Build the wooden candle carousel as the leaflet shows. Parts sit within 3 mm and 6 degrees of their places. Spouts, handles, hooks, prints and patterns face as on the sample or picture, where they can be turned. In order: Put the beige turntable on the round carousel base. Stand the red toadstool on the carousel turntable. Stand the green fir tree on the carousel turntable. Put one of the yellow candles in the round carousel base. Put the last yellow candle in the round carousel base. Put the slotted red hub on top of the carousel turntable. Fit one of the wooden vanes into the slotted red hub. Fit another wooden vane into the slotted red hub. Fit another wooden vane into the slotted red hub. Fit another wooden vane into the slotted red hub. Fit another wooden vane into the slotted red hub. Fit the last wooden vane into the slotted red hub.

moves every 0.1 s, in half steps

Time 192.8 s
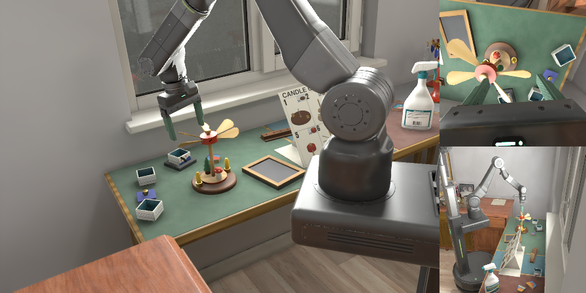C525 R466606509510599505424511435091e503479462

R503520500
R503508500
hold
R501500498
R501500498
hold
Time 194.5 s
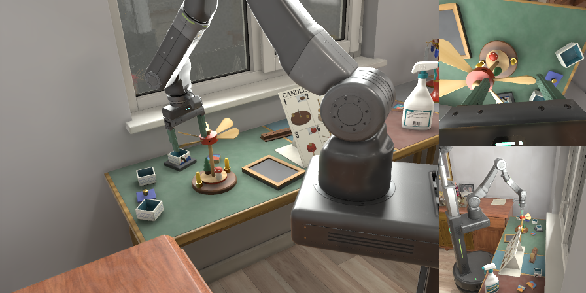C525 R466616510507600506424509436091e499484466

hold
hold
R502508497499500502492
R504508498500498500500
R504508498500498500491
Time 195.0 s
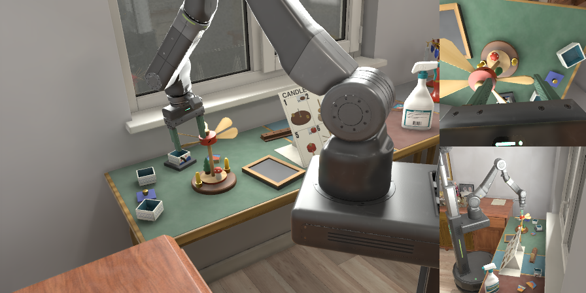C525 R467617510508599507424510436080e499484466

R506508499501496498500
R506508499502494497500
R506508499501496498500
R504506501500498500500
hold
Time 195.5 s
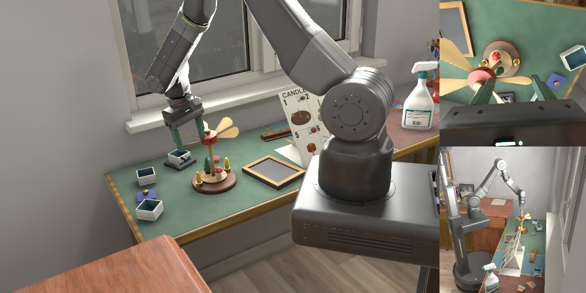C525 R468617510510599510426514434073e498484465

hold
R503506500499500502495
R503508500
hold
R504508501
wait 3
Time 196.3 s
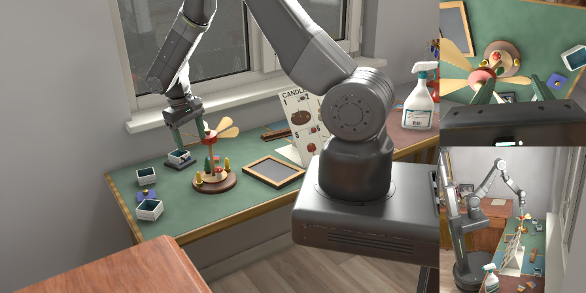C525 R468617511511599510426515434071e498484465

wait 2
R502500497499500502506
R499492494
R496480495
R496466495499500502460
R503446500499500502460
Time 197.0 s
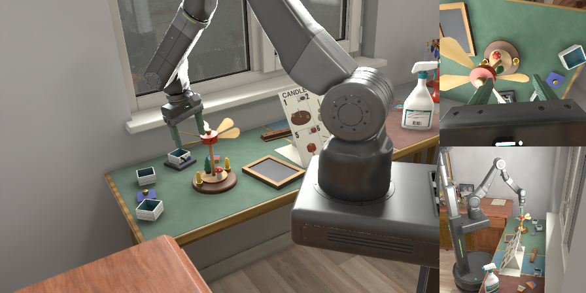C525 R467613510510599509426514434077e500482464

R513434510499502502460
R537438534497504500460
R560452557497506500473
R573476572496508502500
R576500574498508503500
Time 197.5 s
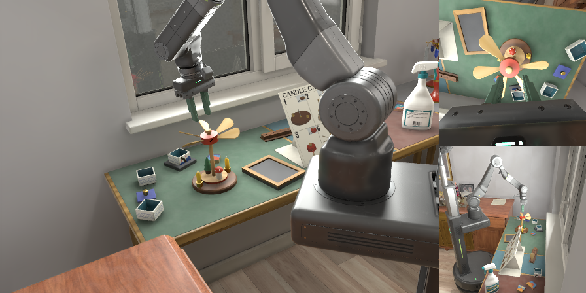C525 R478600521509599506423511437027e513475466

R576516574499508502500
R575520573499508502500
R575520573497508500500
R578520573497508500500
R576520572499508502500
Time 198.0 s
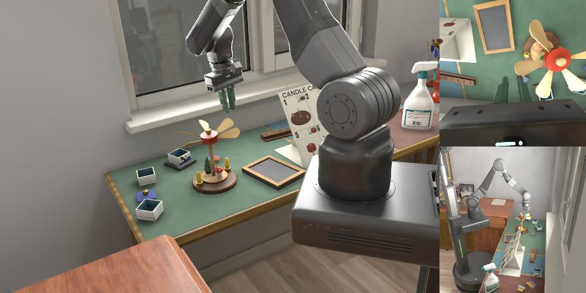C525 R499605542508600503419508443016e520480482

R576522572499508502500
R575520573499508502500
R575520573500508500500
R576520572500508500500
R576520572499508502500
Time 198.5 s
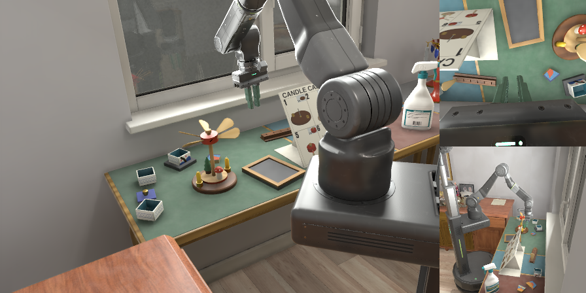C525 R518611561507600501415506448016e528488498

R575520573499508502500
R573520572499508502500
R573520572499508502500
R576520572499508502500
R576520572499508502500
